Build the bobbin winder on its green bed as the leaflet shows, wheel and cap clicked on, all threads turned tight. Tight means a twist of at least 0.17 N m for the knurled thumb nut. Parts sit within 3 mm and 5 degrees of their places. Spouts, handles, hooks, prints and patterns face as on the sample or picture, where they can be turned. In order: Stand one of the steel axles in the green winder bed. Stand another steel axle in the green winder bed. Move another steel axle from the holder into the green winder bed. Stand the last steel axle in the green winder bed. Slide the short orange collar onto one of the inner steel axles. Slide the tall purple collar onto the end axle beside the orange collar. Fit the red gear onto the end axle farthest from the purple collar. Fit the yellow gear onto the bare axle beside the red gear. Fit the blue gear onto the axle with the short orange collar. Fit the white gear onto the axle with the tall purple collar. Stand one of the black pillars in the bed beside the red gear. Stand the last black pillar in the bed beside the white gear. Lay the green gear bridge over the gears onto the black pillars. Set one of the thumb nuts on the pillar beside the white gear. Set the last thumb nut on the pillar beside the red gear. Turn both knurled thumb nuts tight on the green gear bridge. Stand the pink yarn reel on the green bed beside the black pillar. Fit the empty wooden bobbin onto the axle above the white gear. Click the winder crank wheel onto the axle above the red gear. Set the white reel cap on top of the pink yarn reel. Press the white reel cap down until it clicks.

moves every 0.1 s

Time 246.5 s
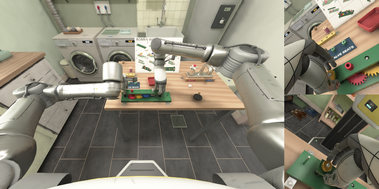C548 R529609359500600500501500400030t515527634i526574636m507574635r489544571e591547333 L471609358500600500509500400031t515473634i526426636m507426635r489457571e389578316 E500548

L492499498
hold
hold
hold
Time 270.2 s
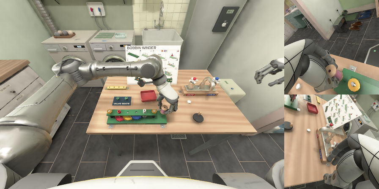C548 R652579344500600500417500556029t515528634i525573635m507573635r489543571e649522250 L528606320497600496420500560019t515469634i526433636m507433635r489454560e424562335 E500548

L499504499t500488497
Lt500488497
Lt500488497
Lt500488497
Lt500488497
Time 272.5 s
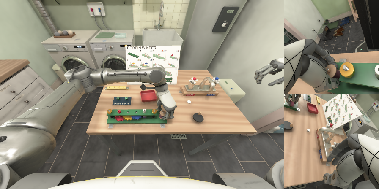C548 R652579344500600500417500556029t515528634i525573635m507573635r489543571e649522250 L528619320496600497441500581023t515471634i526432636m507432635r489454560e431570335 E500548

Li500499500m500499500
L499498499t500503500i500497500m500496500
L499491499t499506500i499492500m500492500r500501503e502491502
L499481499t499507499i499490499m500491500r500502506
L496470501t499504499m500494500r500502508
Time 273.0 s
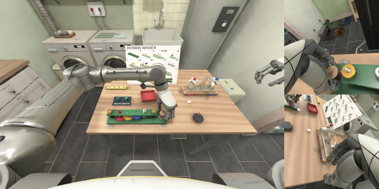C548 R652579344500600500417500556029t515528634i525573635m507573635r489543571e650522250 L528616320496600497440500580035t514476634i526425636m507424635r489455563e431567335 E500548

L492464505t500501500i500497500r500502507
L484467513r500501505
L474477521500498500500
L466488529500490500500
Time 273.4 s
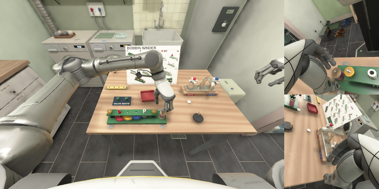C548 R652579344500600500417500556029t515528634i525573635m507573635r489543571e649522250 L522603326497600498440500580039t514477634i526422636m507422635r489457570e425560336 E500548

L460495534500481500500r500500501
L458499535500474500500
L457500535500470500500e448495483
L458500535501468500500
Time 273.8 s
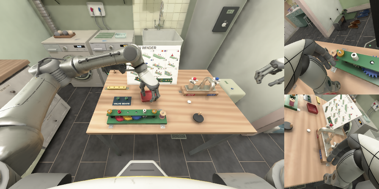C548 R652579344500600500417500556029t515528634i525573635m507573635r489543571e650522250 L505602340498600496416500555039t514477634i526422636m507422635r489457571e405559330 E500548

L458499536501468500500
L458499535501468500500
L457500535501468500500
L457500536501468500500
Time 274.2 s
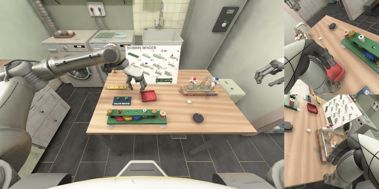C548 R653579344500600500417500556029t515528634i525573635m507573635r489543571e650522250 L488602355500600497401500511039t514477634i526422636m507422635r489457571e387557320 E500548

L459499536501468500500
L461499538501468500500
L464500540502468500500
L468500544502468501500e493496494
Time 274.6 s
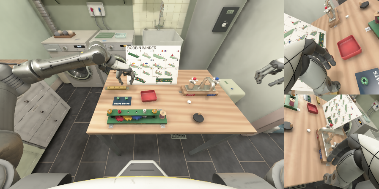C548 R653579344500600500417500556029t515528634i525573635m507573635r489543571e650522250 L472602371501600497406500465039t514477634i526422636m507422635r489457571e377555312 E500548

L470499546501468501500e499498499
L473499547501468501500e504500504
Re500504503 L473500547502468501500
L473499547502468501500
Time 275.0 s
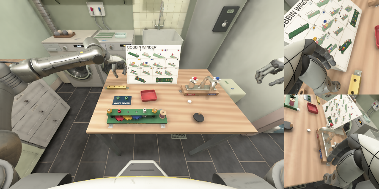C548 R653579344500600500417500556029t515528634i525573635m507573635r489543571e650522250 L460602391501600498432499427039t514477634i526422636m507422635r489457571e377554313 E500548

L473498547502467501500
L474502546501467501500
L474500548501468501500
L474499548501468501500
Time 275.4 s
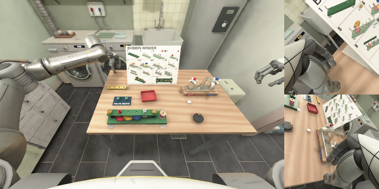C548 R653579344500600500417500556029t515528634i525573635m507573635r489543571e650522250 L448602411501600499472499404039t514477634i526422636m507422635r489457571e383556318 E500548

L475500547501469502500
L477506542501480502500
L481514535501492501500
L487526524
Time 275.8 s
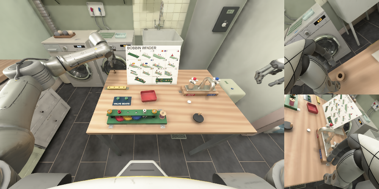C548 R653580344500600500417500556029t515528634i525573635m507573635r489543571e650522250 L438605429501600499501499400039t514477634i526422636m507422635r489457571e394558325 E500548

L492534513
L497532505
L500524500e507512502
L501512499501500501500e505506501
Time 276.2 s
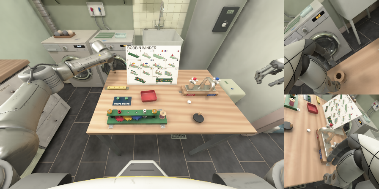C548 R653579344500600500417500556029t515528634i525573635m507573635r489543571e650522250 L436617432501600499501499400039t514477634i526422636m507422635r489457571e398565326 E500548

Le504502501
hold
hold
L499503499
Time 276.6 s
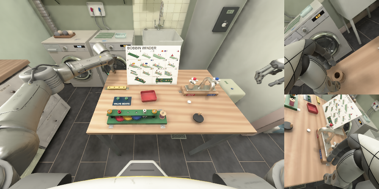C548 R653580344500600500417500556029t515528634i525573635m507573635r489543571e650522250 L436618433500600500502500400039t514477634i526422636m507422635r489457571e398565326 E500548

L499507498
L500512498
L500514498
L499512499
